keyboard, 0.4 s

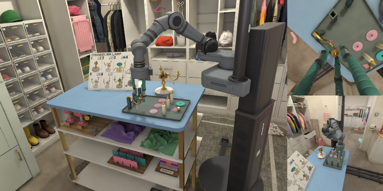R -61 508 1081, -5 100 3, 44 0 90, 40. Base. Camera 599, -4 41 91, 100 9 0

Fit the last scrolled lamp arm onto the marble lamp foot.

> x40
